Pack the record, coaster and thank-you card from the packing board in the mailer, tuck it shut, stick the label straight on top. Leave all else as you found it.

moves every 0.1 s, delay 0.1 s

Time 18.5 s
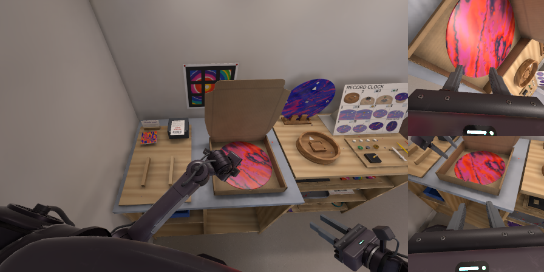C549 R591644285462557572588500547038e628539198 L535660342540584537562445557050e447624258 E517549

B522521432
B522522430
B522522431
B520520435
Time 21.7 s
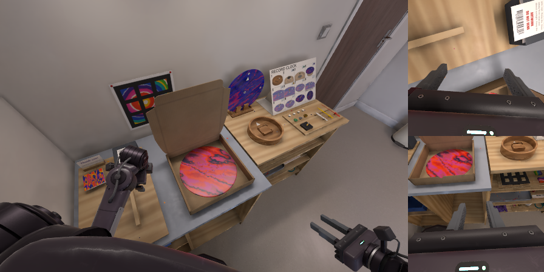C549 R592644285462557572588500547038e627539196 L430660333480596518485479597109e434622234 E517549

L438503500495487499500
L439504503496488496500
L441506505497489494500
L442507507497490493500
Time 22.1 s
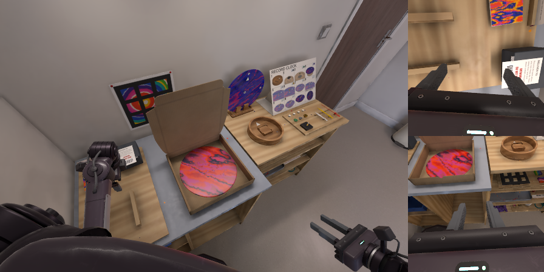C549 R592644285462557572588500547038e627539196 L403662333483598508466487593109e441625245 E517549

L443508508497491492500
L443508508498491492500
L444509508498492492500
L447511509498492493500
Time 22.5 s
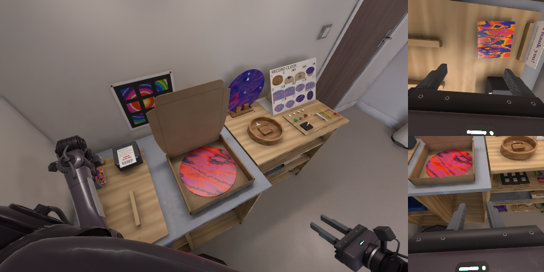C549 R592644285462558572588500547038e628539196 L382665336494600503454495589109e439624260 E517549

L462520511498495495500
L477527511499498498500
L489525509500499500500
L496516506
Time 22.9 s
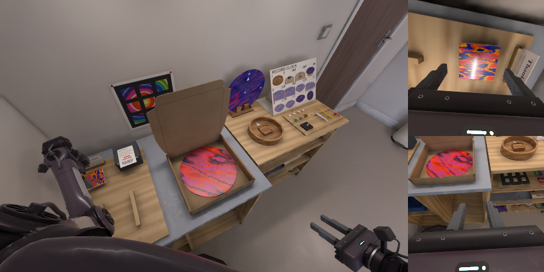C549 R592644285462558572588500547038e628539196 L367675340501600499448501585109e428618272 E517549

L499508502
hold
hold
hold
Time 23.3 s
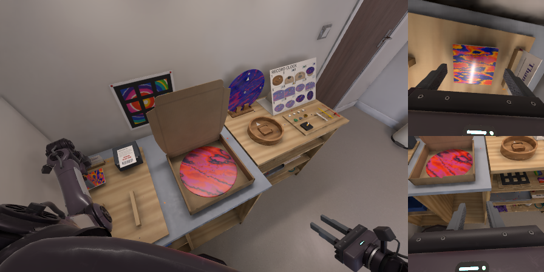C549 R592644285462558572588500547038e628539196 L367678342500600500448500585109e426617274 E517549

hold
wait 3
L502506499
L504513499500499500500
L503516499
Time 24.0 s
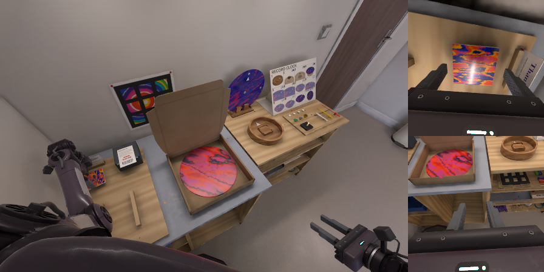C549 R592644285462558572588500547038e628539196 L368681342500600500447500585109e427617274 E517549

L500513499
L499507499
hold
hold
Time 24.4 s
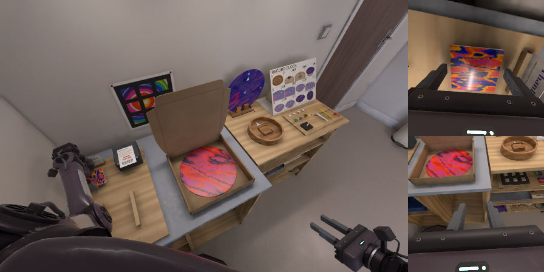C549 R592644285462558572588500547038e628539196 L368685342500600500447500585109e426617274 E517549

hold
L500500499501500500460
L500500499501500500460
L500499499500500500460
L500499500500500500460
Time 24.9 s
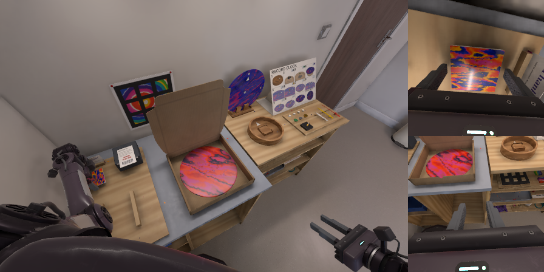C549 R592644285462558572588500547038e628539196 L368685342500600500447500585107e427617274 E517549

L500499500500500500460
L500499499500500500490
L500494499500500500490
L500486498500500500490
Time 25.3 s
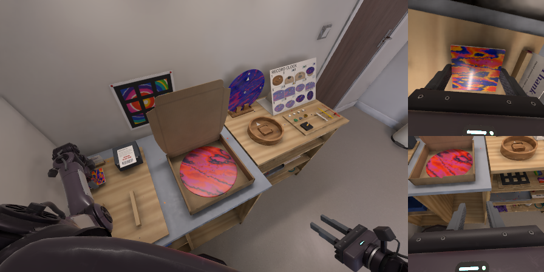C549 R592644285462558572588500547038e628539196 L368685342500600500447500585089e426617274 E517549

L502474497
L504463496
L514462495
L530468494500501500500
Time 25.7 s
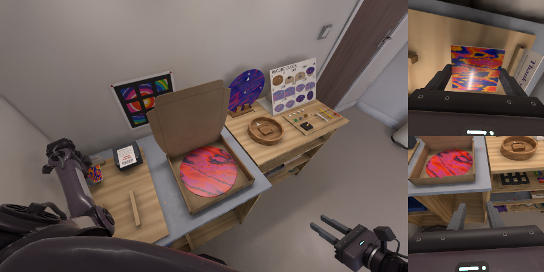C549 R592644285462558572588500547038e628539196 L369675341500600500447500585089e428618272 E517549

L545478494500503500500
L554489493500503499500
L558496493499503499500e529509479
L559498493499503500500
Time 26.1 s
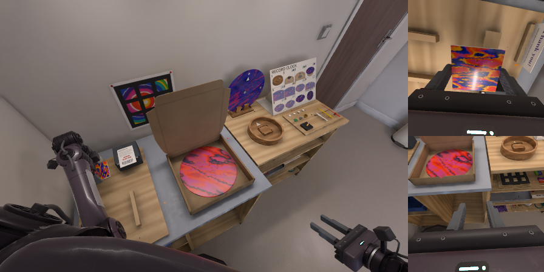C549 R592644285462558572588500547038e628539196 L390665338500600501450500587089e441624263 E517549

L559498493500503500500
L559498495500503499500
L559499497500502499500
L559500500
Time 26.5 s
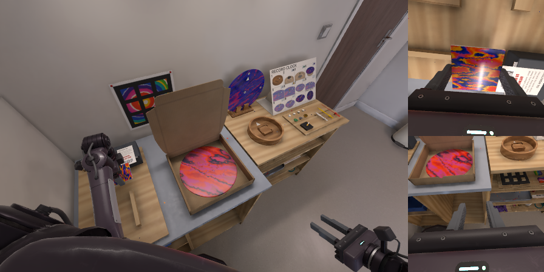C549 R592644285462558572588500547038e627538196 L413664336499600500454500589089e447625254 E517549

L559501503500501499500
L558502506500502499500
L558503508
L557503510e502500509
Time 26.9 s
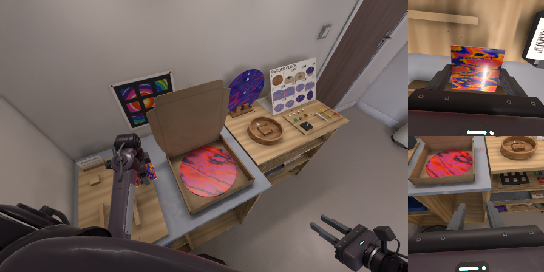C549 R592644285462558572588500547038e627538196 L439664337500600500455500590089e448625249 E517549

L557503511e504499514
L557503512e505499518
L557503512
L557503512
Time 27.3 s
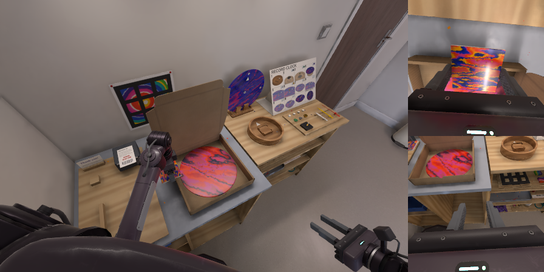C549 R592644285462557572588500547038e627539196 L465666342500600500456500590089e449625254 E517549

L557503511
L557503511
L557502512
L557502511
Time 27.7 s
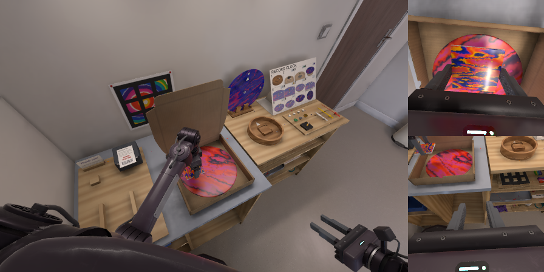C549 R592644285462558572588500547038e627538196 L491667347500600500456500590089e454623265 E517549

L554506510
L550513510
L536522507
L517532503
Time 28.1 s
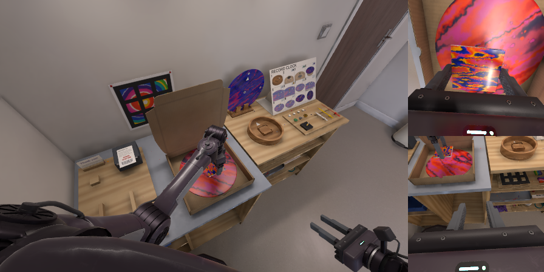C549 R592644285462558572588500547038e627538196 L515671352499600500456500590089e465618276 E517549

L504533500
L499525499
L498514499
hold
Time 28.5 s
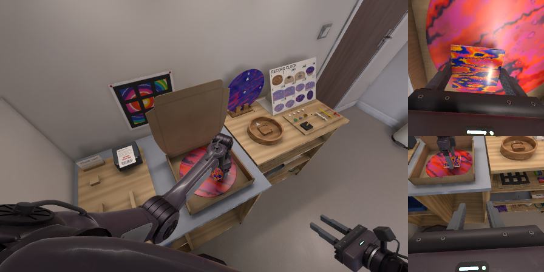C549 R591644284462558572588500547038e627538195 L520685353500600500456500590089e470615278 E517549

L499500499
hold
hold
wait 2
L497498499
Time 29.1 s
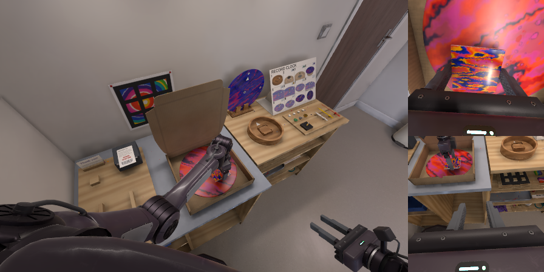C549 R592644284462558572588500547038e627538196 L520686353500600500456500590089e470615279 E517549

hold
hold
hold
L499505499
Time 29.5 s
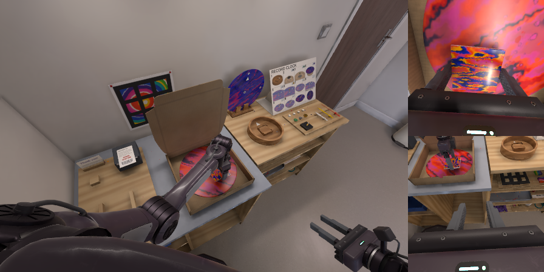C549 R592644284462557572588500547038e627538196 L520685353500600500456500590089e470616278 E517549

L499511499
L499512500
L499509500
L499505499
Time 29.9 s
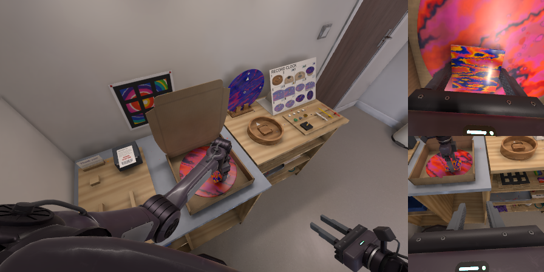C549 R592644284462558572588500547038e627538196 L520690353500600500456500590089e471615279 E517549

hold
hold
L499499499500500500515
hold
hold
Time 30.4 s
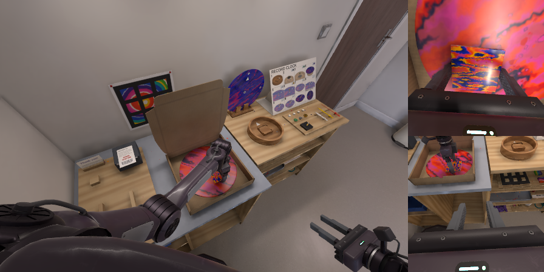C549 R592644284462557572588500547038e627538196 L520691353500600500456500590089e471615279 E517549

hold
hold
hold
L498498500
L498492500
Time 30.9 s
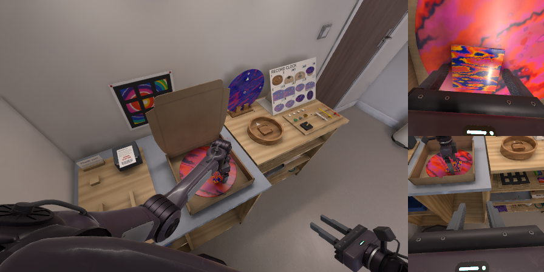C549 R592644285462558572588500547038e627538196 L520691353500600500456500590104e471615279 E517549

L499486499
L499485499
L498487499
L498492499
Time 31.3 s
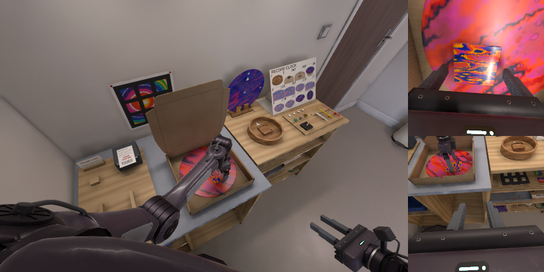C549 R592644285462557572588500547038e627538196 L520686353500600500456500590104e470615279 E517549

L499497499
hold
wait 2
L499490498500500500460
L499478498500500500460
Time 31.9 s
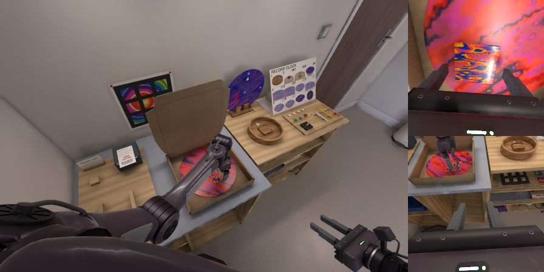C549 R592644285462558572588500547038e627538196 L520684353500600500456500590104e470616278 E517549

L496465497500500500460
L488457495500500500460
L470464492501500500460
L451478489501500501460
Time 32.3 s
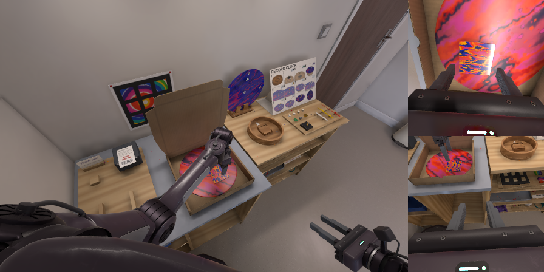C549 R591644284462557572588500547038e627538196 L518670352500600500456500590071e467617277 E517549

L441489488501500501466e472513476
L439494489
L438496488501500501500
L439496489
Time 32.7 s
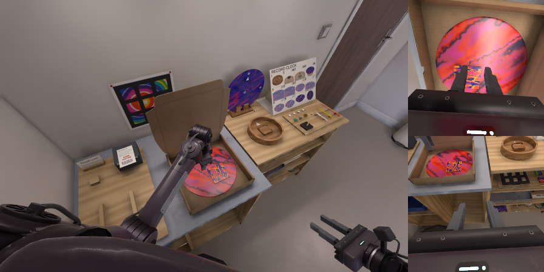C549 R592644285462558572588500547038e627538196 L492663347499600503456497590030e452624263 E517549

L440496489501500501500
L439496489501500501500
L439496488501500501500
L440495488501500501500
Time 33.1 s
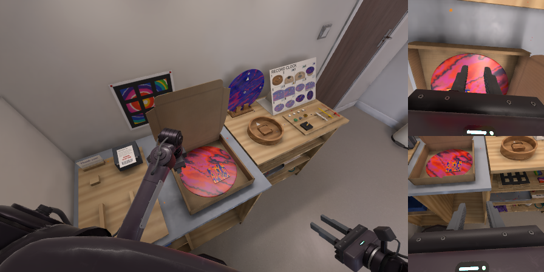C549 R592644285462557572588500547038e627538196 L465662342498600505456495590030e446625251 E517549

L440495490502500501500
L439496491
L439496494501500501500
L439496499
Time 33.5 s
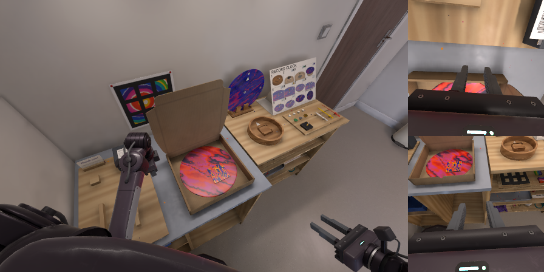C549 R592644285462557572588500547038e627538196 L442660338498600507456493590030e447625246 E517549

L439497505500499501500e501500520
L440498510
L441499515
L441499519499499500500
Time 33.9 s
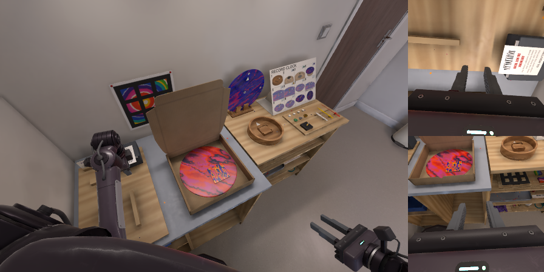C549 R592644285462557572588500547038e627539196 L416659340497600507456492589030e448625254 E517549

L442498521
L443498522499500500500
L444499523499500500500
L444499523499499500500
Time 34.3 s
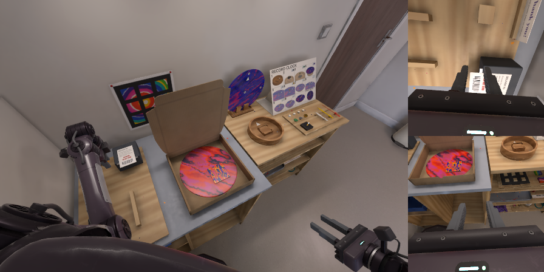C549 R592644285462558572588500547038e628538196 L387658350498600505455495589030e434619274 E517549

L444498523
L445499522500499500500
L454508519
L466516514500500500500
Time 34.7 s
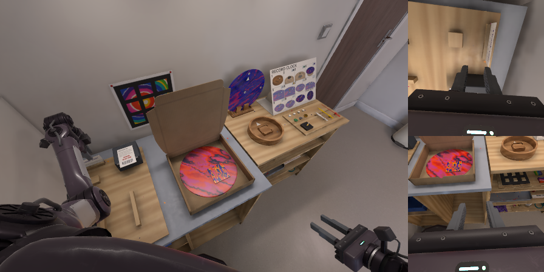C549 R592644285462558572588500547038e628538195 L366659359499600504454496589030e422610285 E517549

L482518506
L495515501
R501500498 L501509499
hold
